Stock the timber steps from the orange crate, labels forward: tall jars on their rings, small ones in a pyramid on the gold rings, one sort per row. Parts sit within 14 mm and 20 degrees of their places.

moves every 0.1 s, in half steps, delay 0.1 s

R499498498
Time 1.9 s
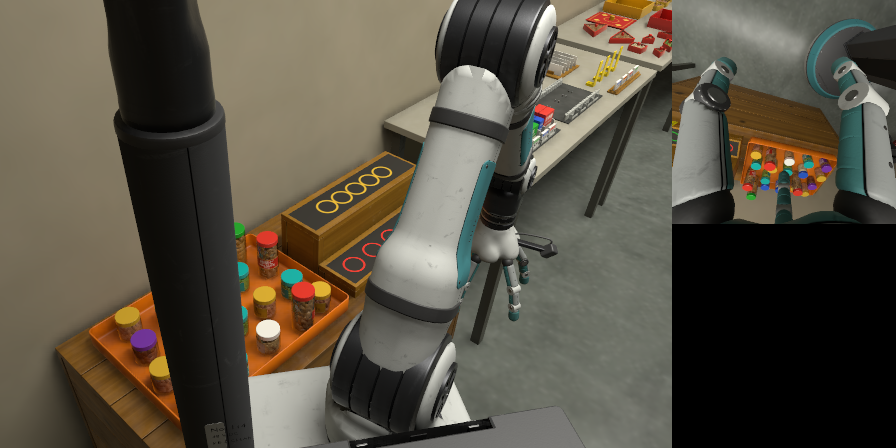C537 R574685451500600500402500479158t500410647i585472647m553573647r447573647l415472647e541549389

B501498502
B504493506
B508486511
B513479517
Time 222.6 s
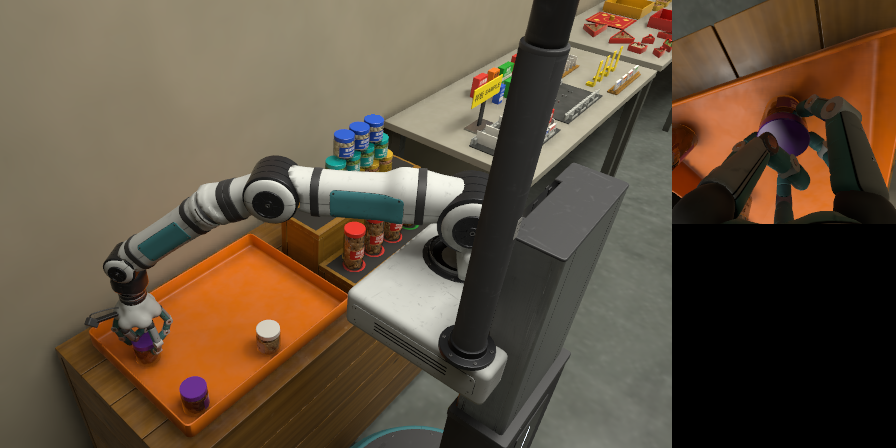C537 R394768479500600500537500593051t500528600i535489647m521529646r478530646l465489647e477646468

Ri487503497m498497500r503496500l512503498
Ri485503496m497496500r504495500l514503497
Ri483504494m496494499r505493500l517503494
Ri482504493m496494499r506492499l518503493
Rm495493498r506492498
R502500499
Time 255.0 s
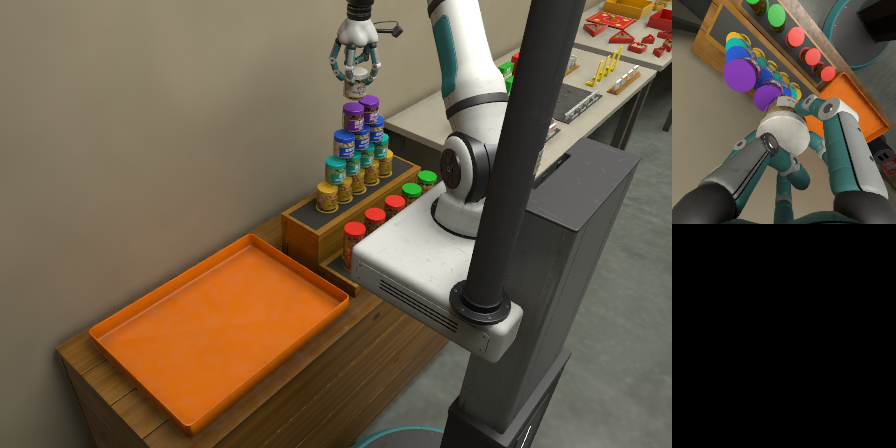C537 R516648607500600499423499436048t500528600i534488648m521527646r479527647l467488648e546558514

R520514544503480501500
R510534517502486499500
R502540503502488499500
R499534498500490500500
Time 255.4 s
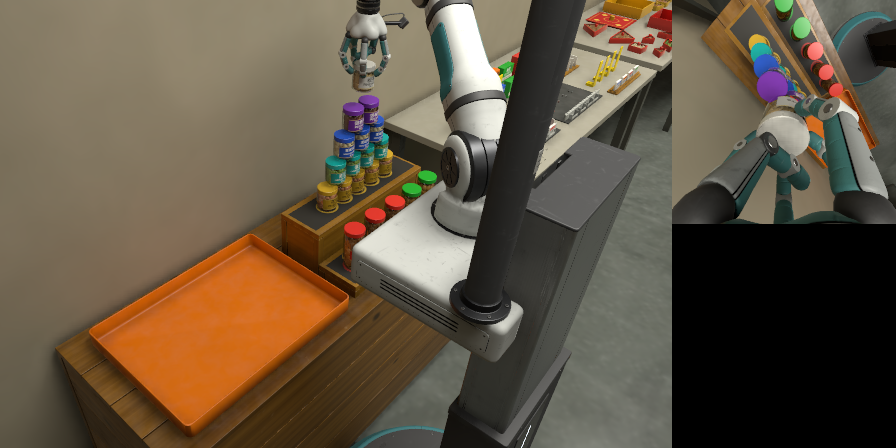C537 R521650619500600499435499424048t500528600i534488648m521527646r479527647l467488648e547566522

R500518496
hold
R502498496503500501500
R501498497
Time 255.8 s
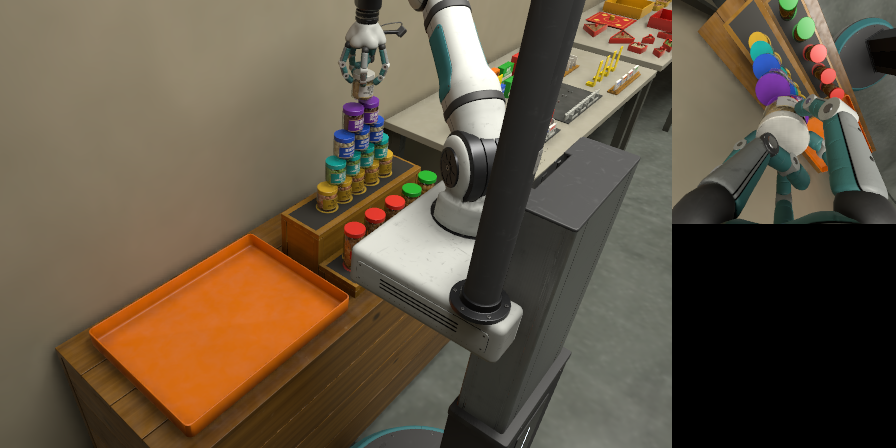C537 R521655619500600499438499421048t500528600i534488648m521527646r479527647l467488648e547568524

hold
hold
hold
R500496496
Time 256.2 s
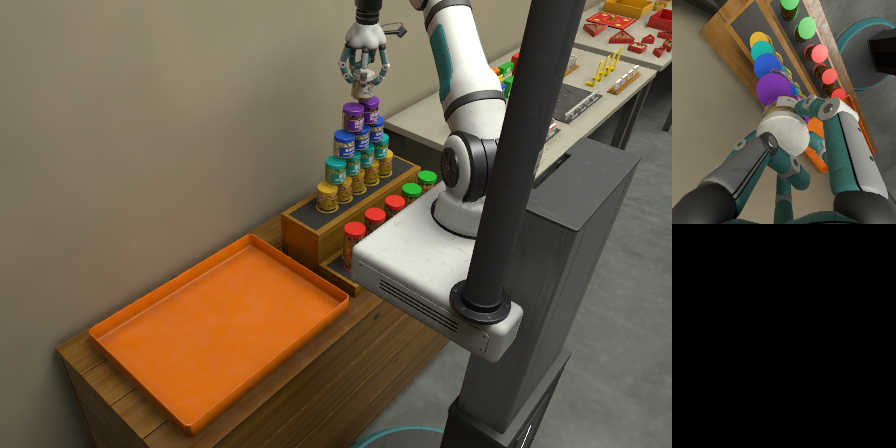C537 R521655619500600500438500421048t500528600i534488648m521527646r479527647l467488648e547567523

R499496494
hold
hold
hold
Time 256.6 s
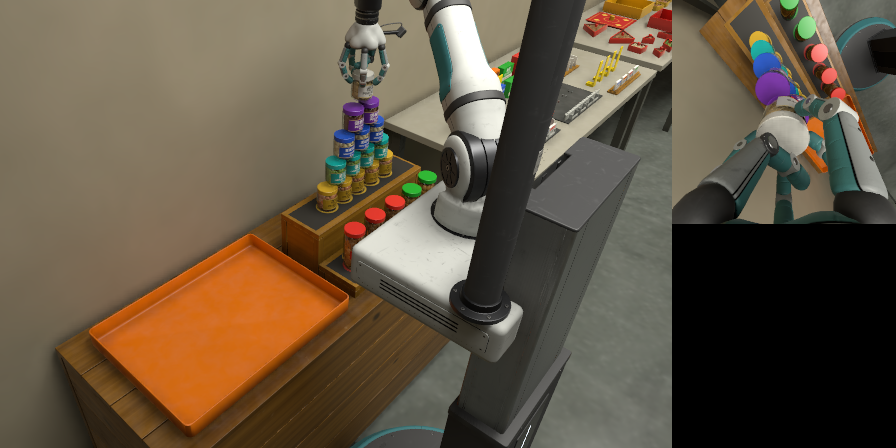C537 R520655618500600500438500421048t500528600i534488648m521527646r479527647l467488648e547567523

hold
R502508495
R502520495
R502520496
R501512497
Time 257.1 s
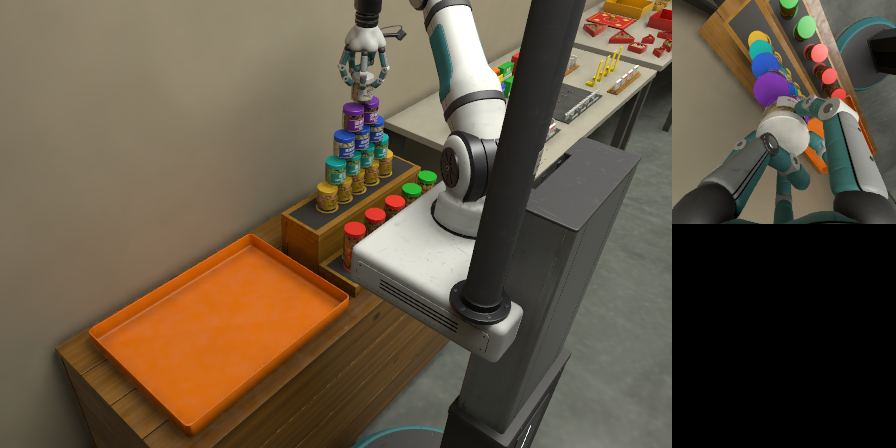C537 R520658618500600500438500421048t500528600i534488648m521527646r479527647l467488648e547567523

R501504497
hold
hold
hold
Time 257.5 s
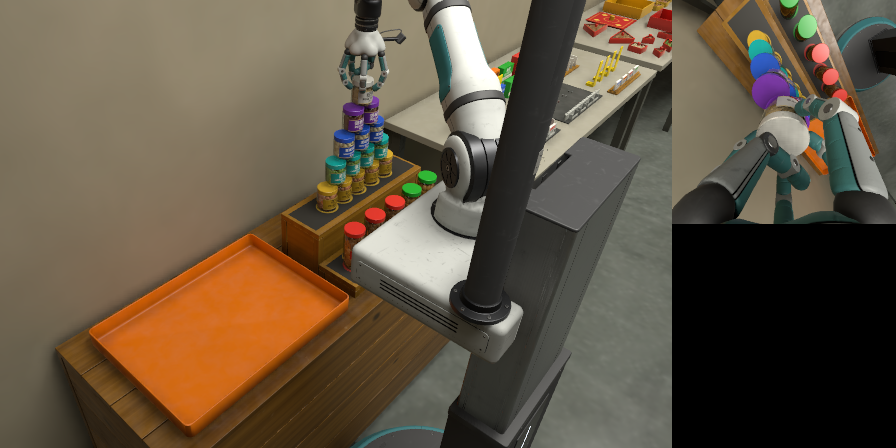C537 R520660618500600500438500421048t500528600i534488648m521527646r479527647l467488648e547568524

Ri511496500m507509500r493509500l489496500
Rm506508499r494508499
Ri510496499m505507498l490497499
Ri508498499m505507500r495507499l492498499
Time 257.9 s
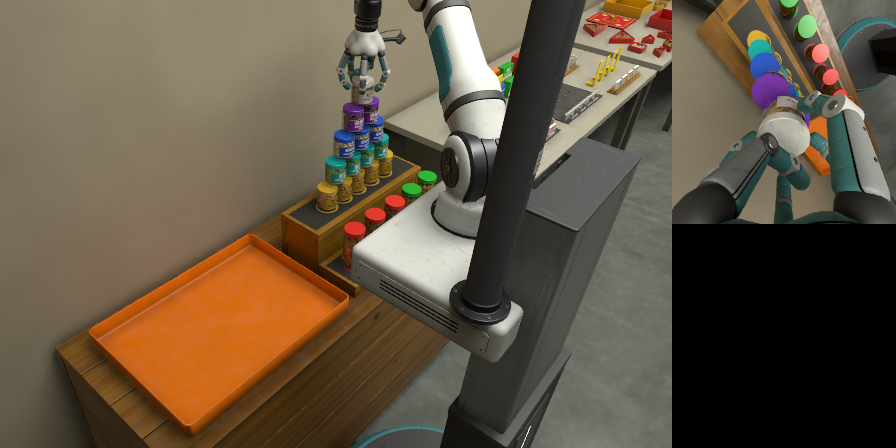C537 R520660618500600500438500421058t500528600i541485648m525533645r475533647l459485648e547568524

R501498497i502500499m502503501r498503500l498500499
Ri499501499m500502502r500501500l500501499
Ri498502499l502501499
Rm498499501
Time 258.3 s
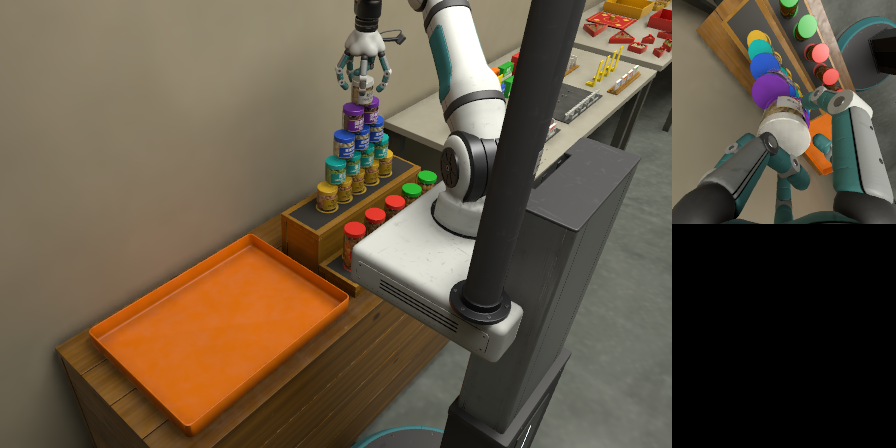C537 R520660618500600500438500421064t500528600i544485647m528537646r473537646l456485647e547568524

Ri499501500l501501500
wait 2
R501478497
R502456496
R505442493
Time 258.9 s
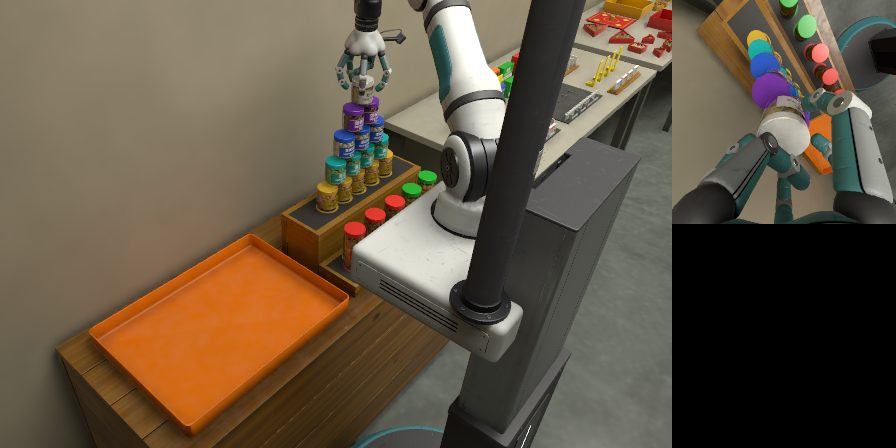C537 R520658618500600500438500421062t500528600i543486647m526536647r473536646l457486647e547568523

R511442487
R530450472
R551460455499500498500
R565472445
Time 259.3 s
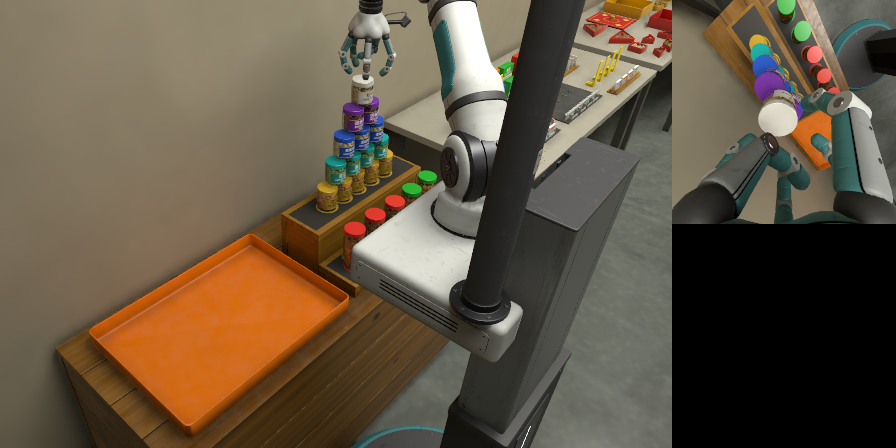C537 R524647615500600500438500421062t500528600i543486647m526536647r473536646l457486647e549562519

R569482438
R567490439500500500500
R560494448
R545496461
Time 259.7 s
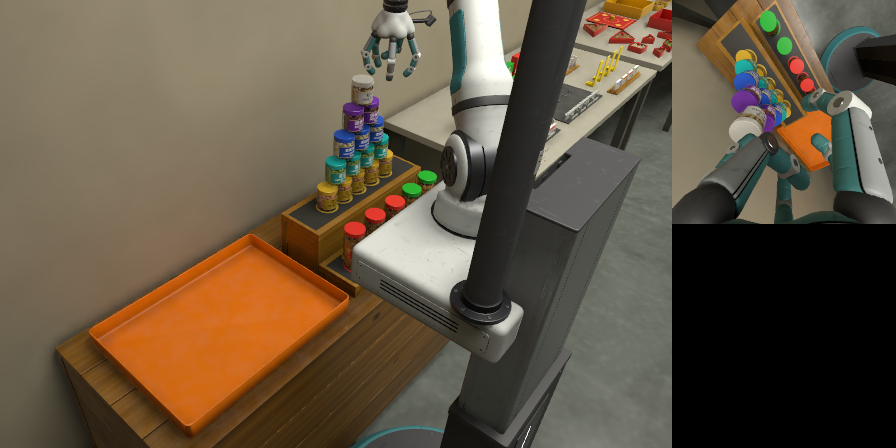C537 R538643603500600500438500421062t500528600i543486647m526536647r473536646l457486647e556550507

R529498474
R514498485
hold
hold
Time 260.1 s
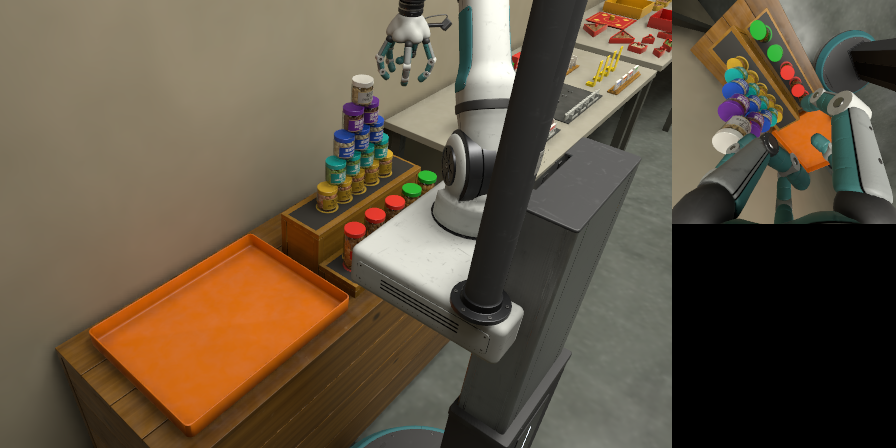C537 R545642597500600500438500421062t500528600i543486647m526536647r473536646l457486647e559546501

hold
hold
hold
hold
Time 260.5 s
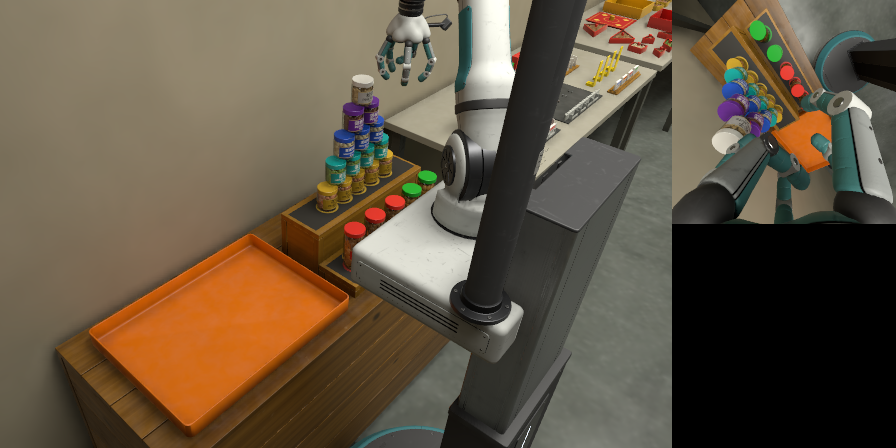C537 R545642597500600500438500421062t500528600i543486647m526536647r473536646l457486647e559546501

hold
hold
hold
hold
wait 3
